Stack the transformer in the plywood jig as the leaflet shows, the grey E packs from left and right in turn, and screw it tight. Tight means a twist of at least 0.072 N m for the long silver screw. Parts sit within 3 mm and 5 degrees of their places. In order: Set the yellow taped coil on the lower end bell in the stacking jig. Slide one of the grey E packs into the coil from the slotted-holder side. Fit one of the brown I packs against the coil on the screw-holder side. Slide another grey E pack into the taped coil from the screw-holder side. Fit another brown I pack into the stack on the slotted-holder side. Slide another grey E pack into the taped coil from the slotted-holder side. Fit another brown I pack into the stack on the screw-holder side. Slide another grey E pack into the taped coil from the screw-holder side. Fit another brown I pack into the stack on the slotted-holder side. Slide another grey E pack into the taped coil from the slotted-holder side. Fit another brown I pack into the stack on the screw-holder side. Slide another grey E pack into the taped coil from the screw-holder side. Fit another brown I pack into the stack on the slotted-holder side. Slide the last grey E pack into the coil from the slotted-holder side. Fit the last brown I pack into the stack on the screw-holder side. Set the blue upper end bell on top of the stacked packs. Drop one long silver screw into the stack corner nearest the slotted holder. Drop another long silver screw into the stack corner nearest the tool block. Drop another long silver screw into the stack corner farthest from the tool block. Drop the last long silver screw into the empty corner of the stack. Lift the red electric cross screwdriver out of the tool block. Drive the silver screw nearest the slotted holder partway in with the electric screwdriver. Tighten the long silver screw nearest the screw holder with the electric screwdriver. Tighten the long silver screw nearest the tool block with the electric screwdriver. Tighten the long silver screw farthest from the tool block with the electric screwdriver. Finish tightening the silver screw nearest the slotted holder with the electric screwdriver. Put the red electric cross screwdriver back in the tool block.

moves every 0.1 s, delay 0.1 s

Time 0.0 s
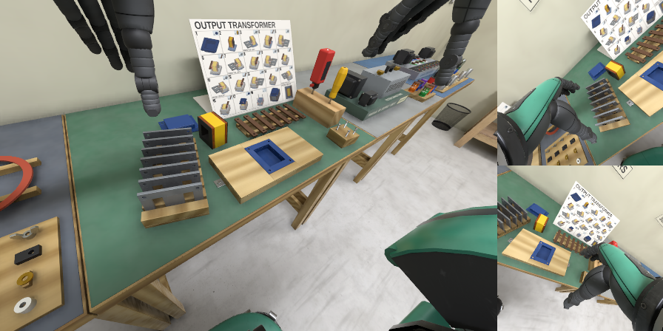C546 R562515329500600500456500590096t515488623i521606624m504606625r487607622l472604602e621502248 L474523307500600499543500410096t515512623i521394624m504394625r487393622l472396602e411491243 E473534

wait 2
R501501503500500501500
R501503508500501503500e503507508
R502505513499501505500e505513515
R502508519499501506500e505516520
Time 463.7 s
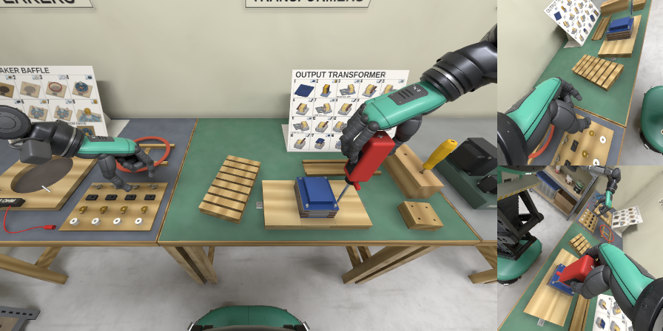C547 R560563317501600499400501501036t515522624i520573625m504573625r488566622l472567609e626538254 L436586322512598488429500429026t515482625i515425626m506457574r490460566l478461560e384570240 E500542

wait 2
R500500500
R500502499500500501500
R500504499t504532489i501480495r499500500
R500505499
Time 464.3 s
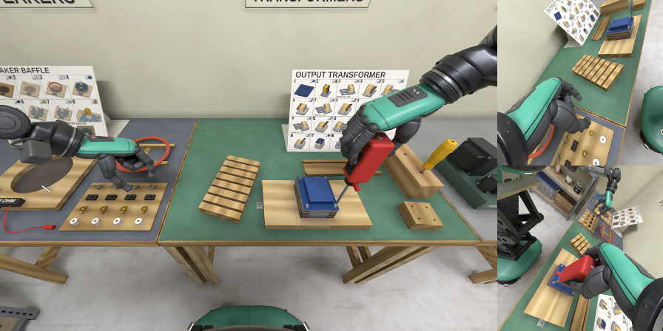C547 R560564317501600498400501501036t515522624i521573625m504573625r488566622l472567609e626538254 L436586322512598488429500429026t515482625i515425626m506457574r490460566l478461560e384570240 E500542

R500504499
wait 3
R500500500
R500502500
R500504500
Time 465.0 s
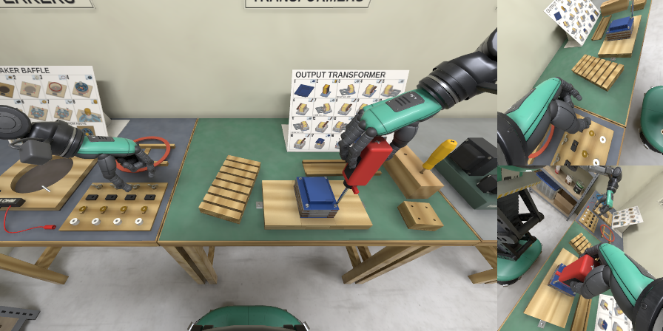C547 R560565317500600499400500501036t516522624i522573626m504573625r487566622l472567609e626538253 L436586322512598488429500429026t515482625i515425626m506457574r490460566l478461560e384570240 E500542

R501505500
R501504500
hold
hold
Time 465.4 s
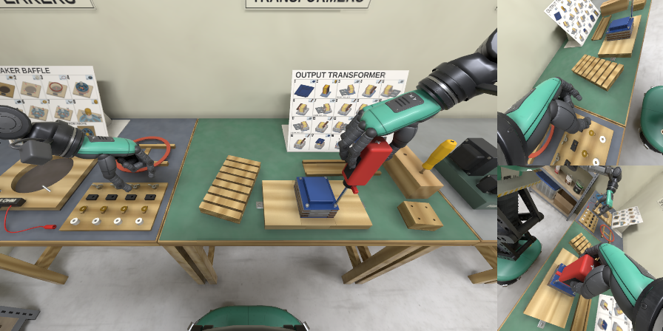C547 R560566317500600499400500501036t515522624i522573626m504573625r487566622l472567609e626538253 L436586322512598488429500429026t515482625i515425626m506457574r490460566l478461560e385570241 E500542

hold
hold
hold
hold
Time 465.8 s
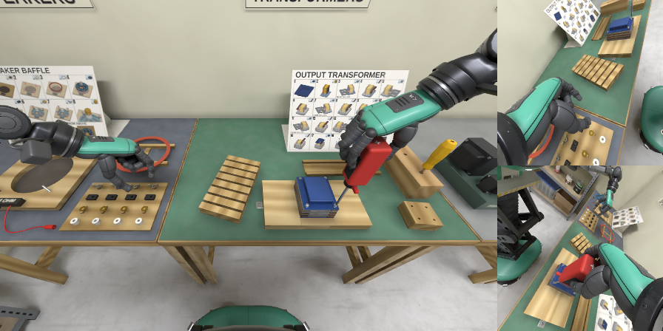C547 R560566317501600499400501501036t515522624i522573626m504573625r487566622l472567609e626538253 L436586322512598488429500429026t515482625i515425626m506457574r490460566l478461560e385570241 E500542

hold
hold
R500504500
hold
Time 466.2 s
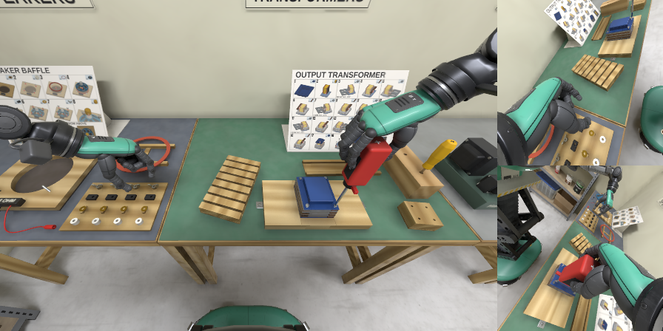C547 R560566317500600499400500501036t516522624i522573626m504573625r487566622l472567609e626538253 L436586322512598488429500429026t515482625i515425626m506457574r490460566l478461560e385570241 E500542

hold
hold
hold
hold
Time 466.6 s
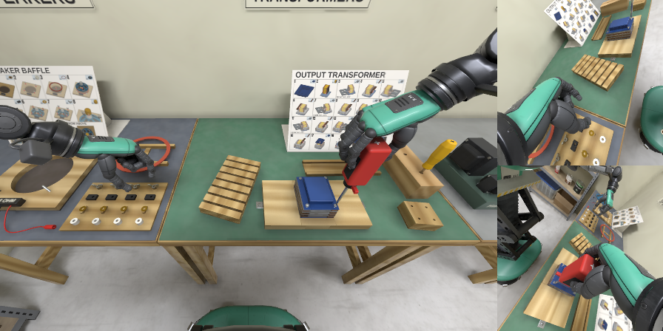C547 R560566317501600499400501501036t515522624i522573626m504573625r487566622l472567609e626538253 L436586322512598488429500429026t515482625i515425626m506457574r490460566l478461560e385570241 E500542

hold
hold
hold
hold
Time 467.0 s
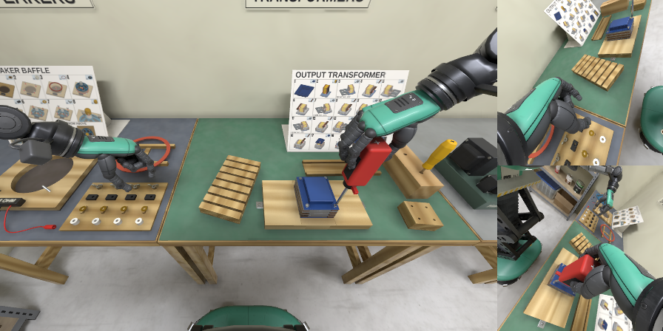C547 R560566317500600499400500501036t516522624i522573626m504573625r487566622l472567609e626538253 L436586322512598488429500429026t515482625i515425626m506457574r490460566l478461560e385570241 E500542

R500504500
hold
hold
R500504499
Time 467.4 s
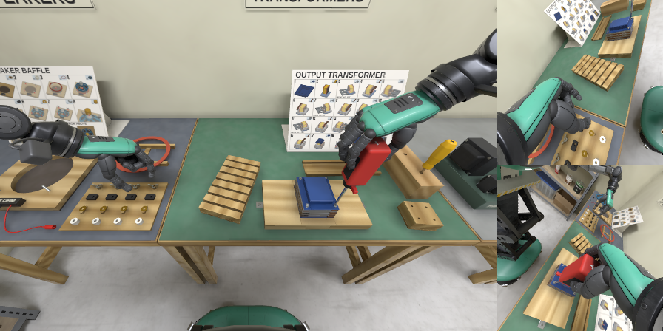C547 R560566317501600499400501501036t515522624i522573626m504573625r487566622l472567609e626538253 L436586322512598488429500429026t515482625i515425626m506457574r490460566l478461560e385570241 E500542

hold
R501503499
R502503500
R502504501
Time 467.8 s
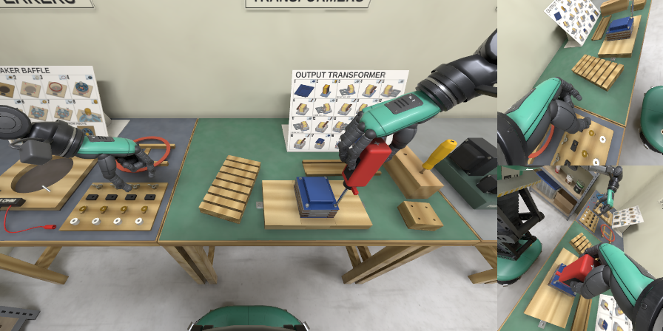C547 R560566317501600499400501501036t516522624i522573626m504573625r487566622l472567609e626538253 L436586322512598488429500429026t515482625i515425626m506457574r490460566l478461560e385570241 E500542

hold
R500503501
R500504501
hold
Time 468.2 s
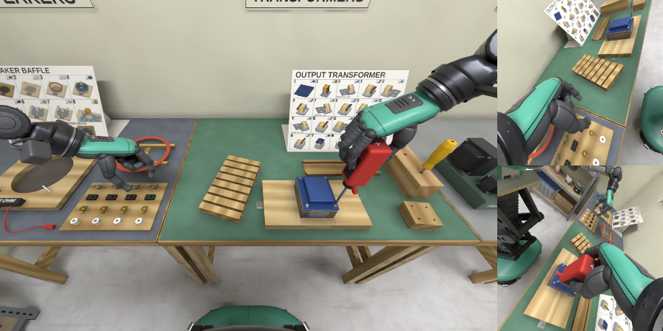C547 R560566317500600499400500501036t516522624i522573626m504573625r487566622l472567609e626538253 L436586322512598488429500429026t515482625i515425626m506457574r490460566l478461560e385570241 E500542

hold
hold
R500503499
hold
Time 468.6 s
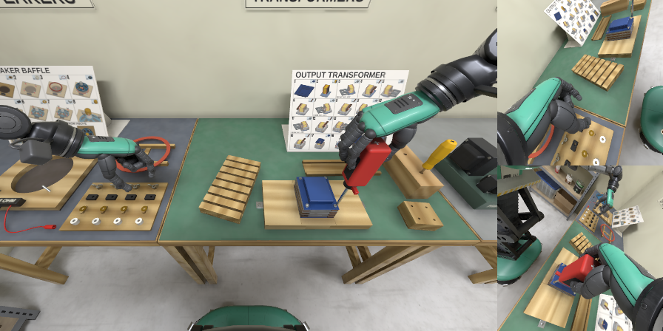C547 R560566317501600499400501501036t516522624i522573626m504573625r487566622l472567609e626538253 L436586322512598488429500429026t515482625i515425626m506457574r490460566l478461560e385570241 E500542

R500503500
Rt504532489i498479494r501500500
hold
hold
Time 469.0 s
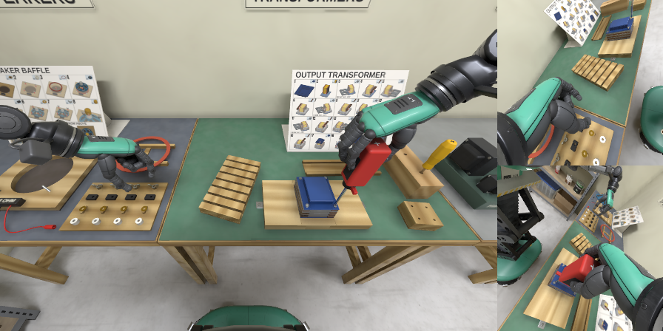C547 R560566317500600499400500501036t516522624i521573626m504573625r488566622l472567609e626538253 L436586322512598488429500429026t515482625i515425626m506457574r490460566l478461560e385570241 E500542

hold
R501504500
hold
hold
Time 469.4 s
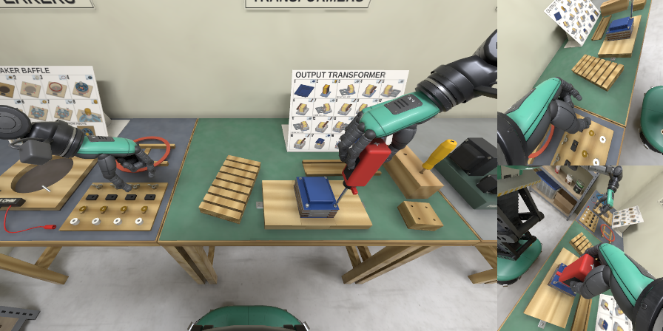C547 R560566317501600499400501501036t516522624i521573626m504573625r488566622l472567609e626538253 L436586322512598488429500429026t515482625i515425626m506457574r490460566l478461560e385570241 E500542

hold
hold
hold
hold
